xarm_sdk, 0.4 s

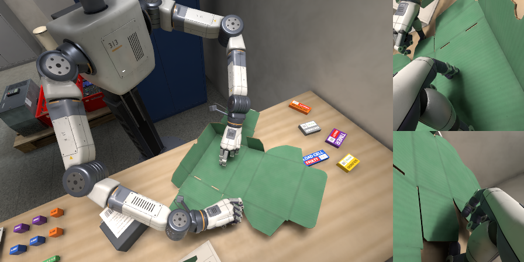R 691 -228 15, 56 21 -80, 33 83 44, 26, tips 16 18 106, 16 76 107, 6 44 74, -10 40 66, -21 39 60. L 546 -11 15, 4 -3 -100, -18 98 -4, 96, tips 15 13 123, 24 -105 125, 6 -106 125, -10 -40 66, -21 -39 60. Base. Camera 716 -387 726, -39 46 -79, 84 53 -11
right.set_servo_cartesian([690.9, -228.0, 14.8, 151.1, 23.4, 146.2])
right.set_gripper_position(233)
right.move_thumb(15.6, 18.3, 106.5)
right.move_index(16.2, 75.8, 107.1)
right.move_middle(6.0, 43.6, 74.3)
right.move_ring(-9.9, 40.0, 66.2)
right.move_little(-21.3, 38.7, 59.7)
left.set_servo_cartesian([546.5, -10.6, 14.5, -177.8, 1.8, -169.7])
left.set_gripper_position(850)
left.move_thumb(14.7, 12.7, 122.8)
left.move_index(23.5, -104.7, 124.7)
left.move_middle(6.4, -105.7, 125.4)
left.move_ring(-10.1, -40.5, 66.1)
left.move_little(-21.5, -39.3, 59.7)
base.move(0.0, 0.0, 0.0)

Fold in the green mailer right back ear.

right.set_servo_cartesian([670.8, -198.0, 43.6, 152.3, 23.1, 149.5])
right.set_gripper_position(232)
right.move_thumb(16.3, 18.2, 106.5)
right.move_index(16.1, 75.9, 107.2)
right.move_middle(6.0, 43.3, 74.7)
right.move_ring(-9.9, 40.0, 65.7)
right.move_little(-21.1, 38.7, 59.7)
left.set_servo_cartesian([545.5, -9.7, -1.3, -179.4, 1.1, -169.7])
left.move_thumb(17.7, 6.5, 124.9)
left.move_index(23.7, -105.1, 124.7)
left.move_middle(4.7, -112.5, 125.4)
left.move_ring(-10.3, -40.9, 66.2)
left.move_little(-21.0, -39.3, 59.0)
